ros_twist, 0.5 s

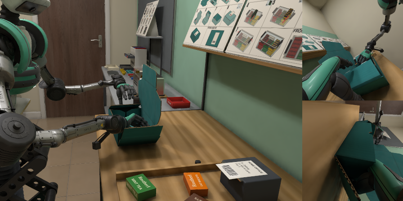R 524 -109 32, 83 5 -56, 1 99 10, 0, tips 12 41 122, 18 52 125, 4 54 125, -13 55 121, -30 50 109. L 486 164 90, 4 -71 -70, -13 70 -71, 96, tips 15 12 123, 21 -102 125, 4 -107 126, -13 -107 122, -28 -105 102. Base. Camera 312 -1041 459, 24 93 -28, 97 -24 3

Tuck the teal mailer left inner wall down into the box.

right_twist: {linear: {x: 0.000, y: 0.000, z: 0.000}, angular: {x: 0.00, y: 0.00, z: 0.00}}
right_gripper: {position: 0.000}
right_thumb: {thumb_x: 0.000, thumb_y: 0.000, thumb_z: 0.000}
right_index: {index_x: 0.000, index_y: 0.000, index_z: 0.000}
right_middle: {middle_x: 0.000, middle_y: 0.000, middle_z: 0.000}
right_ring: {ring_x: 0.000, ring_y: 0.000, ring_z: 0.000}
right_little: {little_x: 0.000, little_y: 0.000, little_z: 0.000}
left_twist: {linear: {x: 0.003, y: -0.056, z: -0.004}, angular: {x: 0.00, y: 0.00, z: 0.00}}
left_gripper: {position: 0.096}
left_thumb: {thumb_x: 0.000, thumb_y: 0.000, thumb_z: 0.000}
left_index: {index_x: 0.000, index_y: 0.000, index_z: 0.000}
left_middle: {middle_x: 0.000, middle_y: 0.000, middle_z: 0.000}
left_ring: {ring_x: 0.000, ring_y: 0.000, ring_z: 0.000}
left_little: {little_x: 0.000, little_y: 0.000, little_z: 0.000}
cmd_vel: {linear: {x: 0.000, y: 0.000}, angular: {z: 0.000}}
